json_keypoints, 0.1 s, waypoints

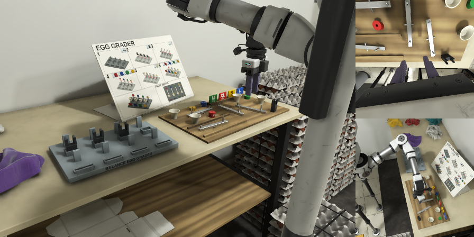R 652 -143 112, -1 0 -100, 46 -89 0, 44. Base. Camera -153 518 423, 84 -38 -39, -41 -91 1
{"arm": {"points": [653.0, -142.6, 232.1, 637.7, -114.2, 112.2, 666.8, -170.8, 112.0]}, "base": [0.0, 0.0, 0.000]}

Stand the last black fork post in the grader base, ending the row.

{"arm": {"points": [654.6, -175.9, 231.7, 638.7, -148.5, 111.6, 669.2, -204.4, 111.7]}, "base": [-0.7, 0.5, 0.000]}
